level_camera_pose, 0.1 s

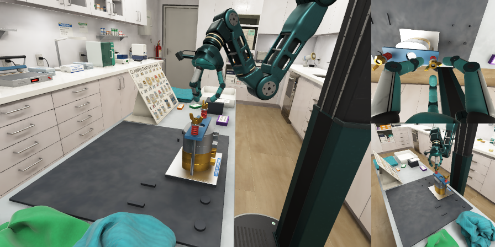R 67 169 663, -5 100 0, 65 3 76, 47, tips 0 -31 152, 28 16 152, -28 16 153. Base. Camera 1287, 2 38 93, 100 -5 0
R517542416495600500565503576047t500500500i500500500m500500500 B500500500

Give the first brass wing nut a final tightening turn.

R517541416495600501562503578045i499499500m501499500
